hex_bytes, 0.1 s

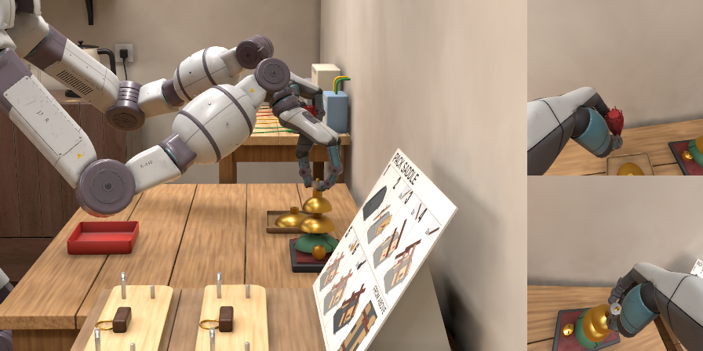R 123 406 1779, 0 100 0, 84 0 -55, 21, tips 21 36 153, 34 77 155, 9 78 155. L 114 336 2084, 9 91 -40, -98 1 -21, 0, tips 21 -44 153, 24 -74 154, 9 -56 78. Base. Camera 590, 0 22 98, 100 0 0

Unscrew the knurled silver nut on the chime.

8017F18028077FB55CF547F980F7F2800800800800800800800800800800800800FFF800800800800800800800800800800800800
